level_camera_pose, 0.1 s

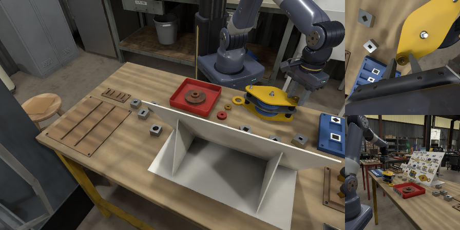R 400 508 569, 0 100 0, -38 0 93, 36. Camera 607, -4 70 71, 100 6 0
R600627392500600500462500593036

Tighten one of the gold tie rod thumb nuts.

R600627392500600499422500562036
